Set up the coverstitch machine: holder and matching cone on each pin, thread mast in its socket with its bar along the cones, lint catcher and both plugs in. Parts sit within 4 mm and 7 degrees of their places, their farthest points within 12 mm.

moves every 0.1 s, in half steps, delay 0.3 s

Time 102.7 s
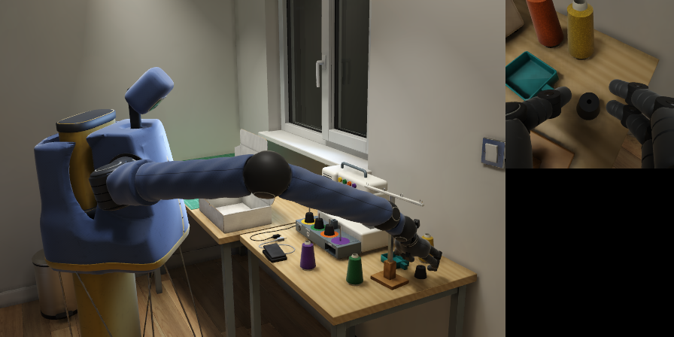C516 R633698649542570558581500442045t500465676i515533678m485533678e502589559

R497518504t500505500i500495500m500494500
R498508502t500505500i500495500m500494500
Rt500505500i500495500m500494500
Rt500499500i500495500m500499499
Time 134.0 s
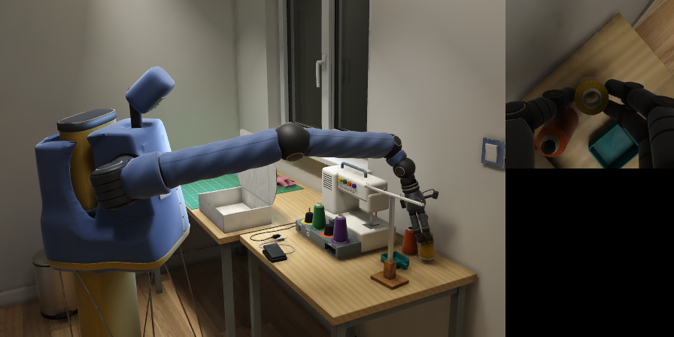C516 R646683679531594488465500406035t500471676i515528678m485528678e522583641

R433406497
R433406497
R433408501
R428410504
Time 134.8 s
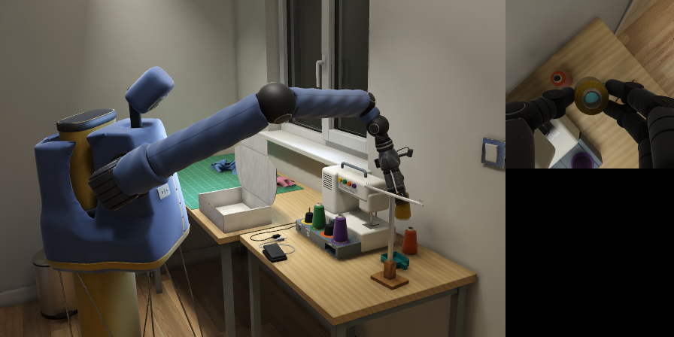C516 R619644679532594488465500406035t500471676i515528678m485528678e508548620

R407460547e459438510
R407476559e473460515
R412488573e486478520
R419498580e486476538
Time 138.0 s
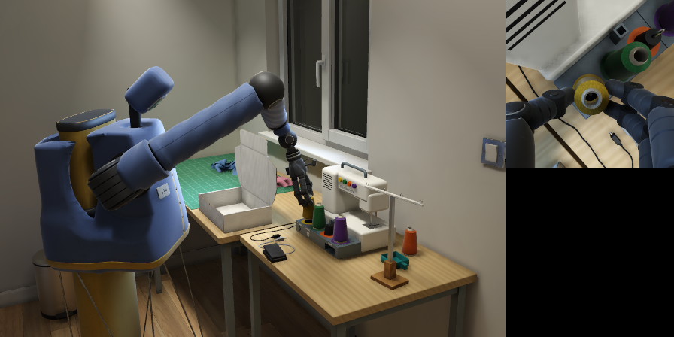C516 R548676751530595488465499406035t500471676i515528678m485528678e507552663

hold
hold
R498498500t500507498i500495498m500494498
Rt500502500i500498500m500498500
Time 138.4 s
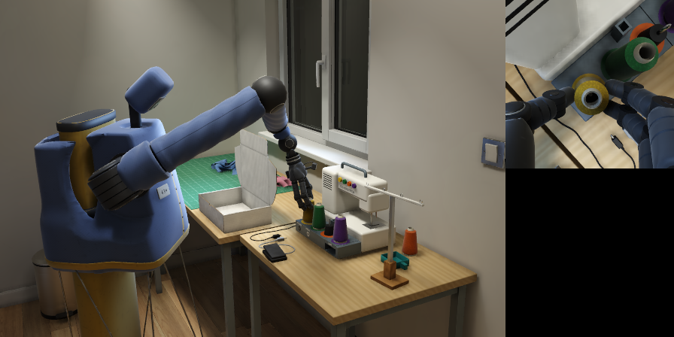C516 R548678751530595488466499406038t500469677i515530678m485529678e507553663

Rt500499500i500501500m500501500
Rt500498500i500502500m500502500
Rt500497500i500503500m500503500
Rt500496500i500504500m500504500
Rt500494500i500506500m500507500
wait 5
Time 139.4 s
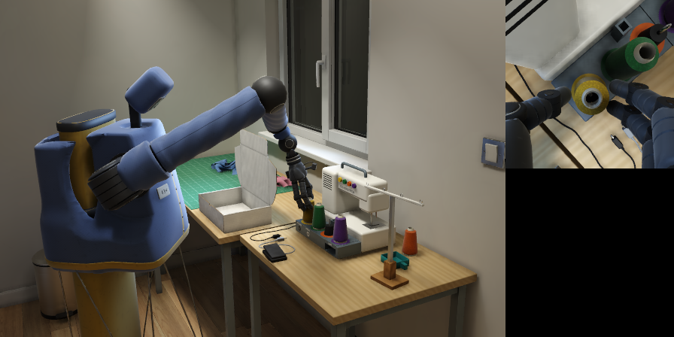C516 R548678751530595488466499406051t500463677i515536678m485536678e507553663

R493484503t500494500i500506500m500506500
R489466504
R485440503500498500500
R486420499500494500500
R501408484500492500500t500499500
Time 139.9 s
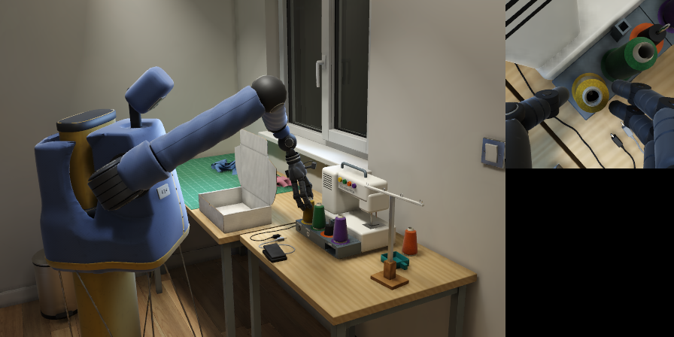C516 R548675751530595488466499406059t500459677i515540678m485540678e506551663

R521410465500492500500t500499500e476446455
R541420447500492500500e464430454
R553432437500490500500e467438449
R558438434500490500500e481460439
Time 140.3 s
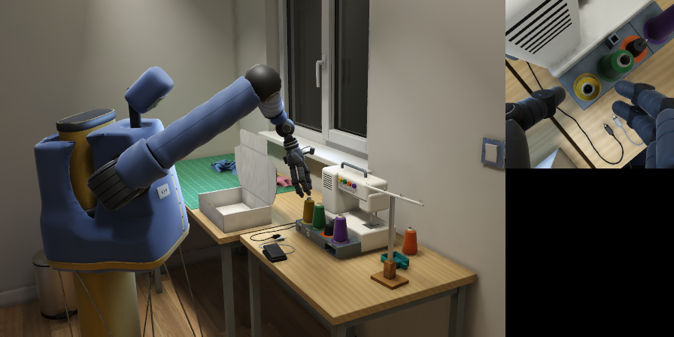C516 R548657748531595490470499404063t500457677i515542678m485542678e501540656

R560444432500492500500e492478435
R563446429500492500500e492482437
R563450429500490500500
R562450431500490500500
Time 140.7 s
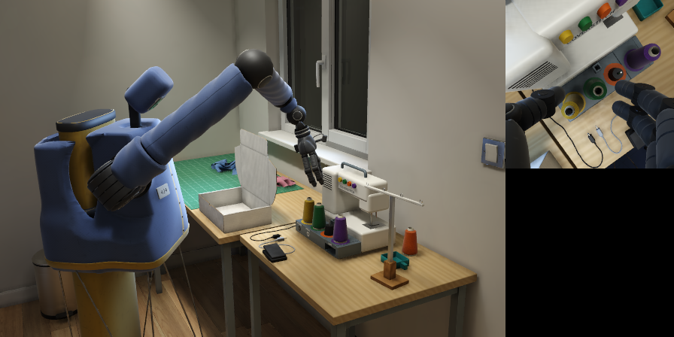C516 R561644735531595492477499403063t500456677i515542678m485542678e496529644

R562450431500492498500
R564456431500492498500
R567460430500490500500
R571468428498492500500
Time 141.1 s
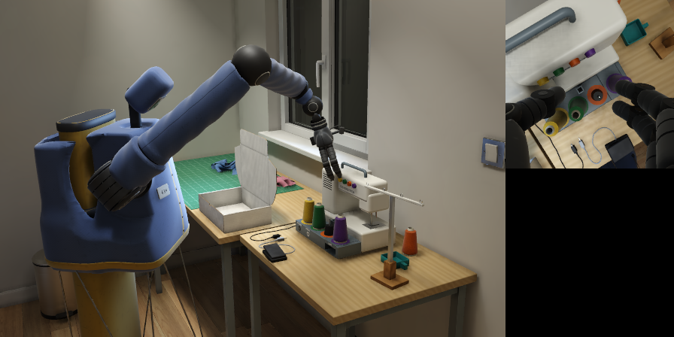C516 R573635721531595494483499401063t500456677i515542678m485542678e494527635

R573476429498492498500
R575490431500490498500e517524463
R577500431500490498500e523534466
R578518436500492498500e525536478
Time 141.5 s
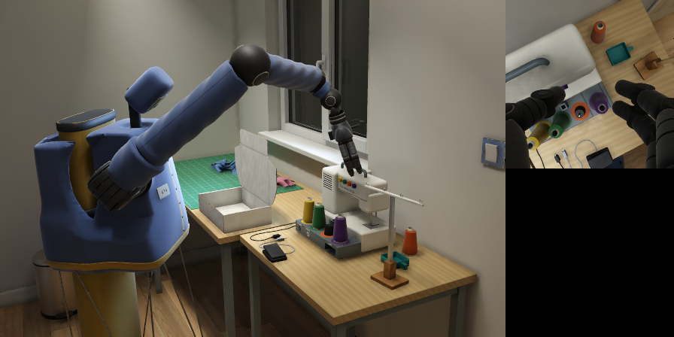C516 R590627704532595496490499400063t500456677i515542678m485542678e494526623

R577530442500492498500e527540485
R573546451498490498500
R571562461498490498500
R565574478500492498500
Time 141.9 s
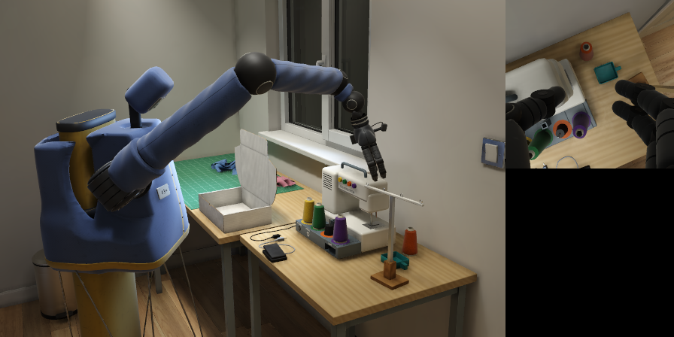C516 R608630690532595499498500400063t500456677i515542678m485542678e498533617

R561582490500492498500
R554588506500490498500
R548590517498490498500
R539592530498492498500
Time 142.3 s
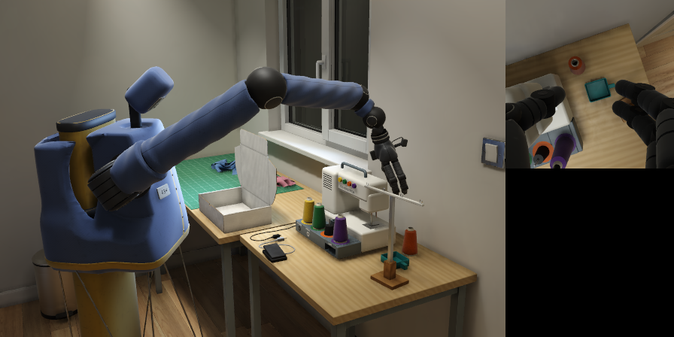C516 R623645683532595501504500400063t500456677i515542678m485542678e506545618

R535592538500492498500
R528590542500492498500
R524582541501492496500
R515560536500494498500
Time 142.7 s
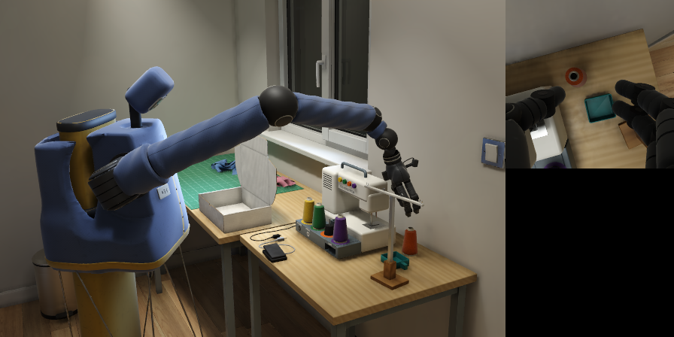C516 R632665688531595503511500401063t500456677i515542678m485542678e514559625

R507536526500496498500
R499514516
R497504506
hold
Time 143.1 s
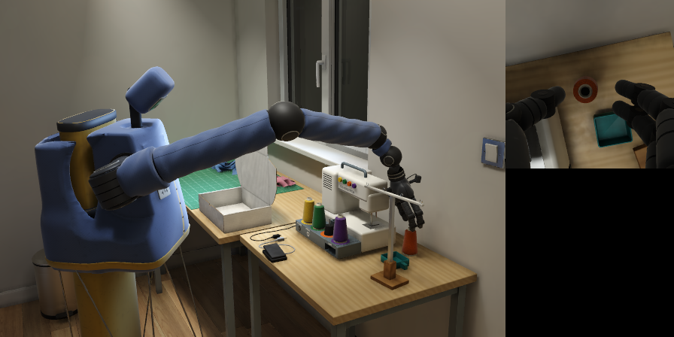C516 R637679694532595505516500401063t500456677i515542678m485542678e518569632

hold
hold
hold
R497496504
hold
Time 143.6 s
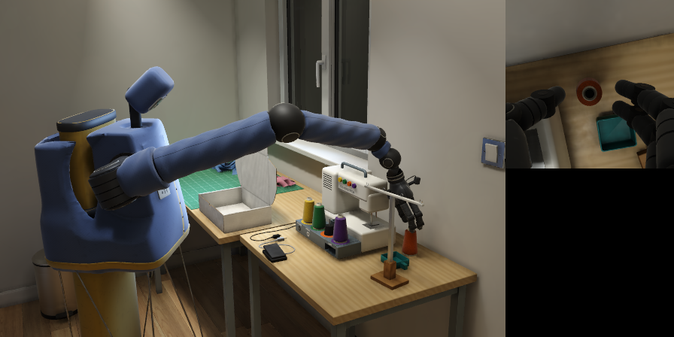C516 R637680695532594505516500401063t500456677i515542678m485542678e518570632

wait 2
R500508502t500505500i500495500m500495500
R500518502
R500528502t500505500m500495500
R500532502500498500500t500505500i500495500m500495500e512540500
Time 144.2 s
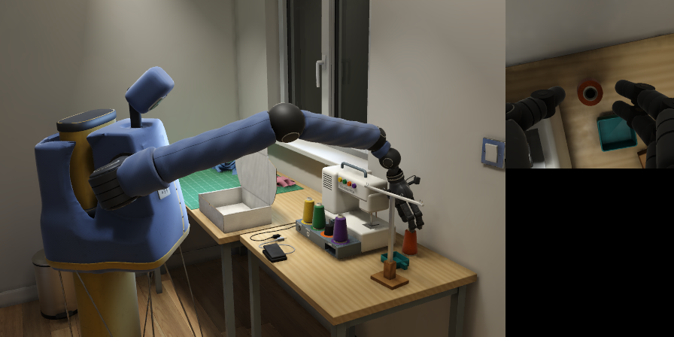C516 R636679695532594505516500401063t500456677i515542678m485542678e518570632

R498534502t500505500i500495500m500495500e515548495
R498530500t500505500i500495500m500495500e513540498
R500522500t500505500i500495500m500495500e507528503
R498516502t500505500i500495500m500495500e507526505
